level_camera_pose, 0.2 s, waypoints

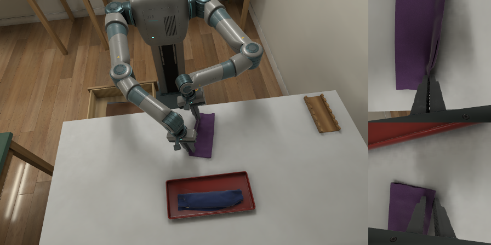R -26 1057 470, 25 97 -4, -95 25 17, 17. L 13 1049 655, 21 97 -6, -98 21 -6, 3. Base. Camera 1934, -5 86 51, 100 6 0
R493764367525597496405525517017 L503762414521597494402521494003 B500500500

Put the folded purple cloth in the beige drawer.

R494765367525597496405526517017 L503763414521597494402521494000
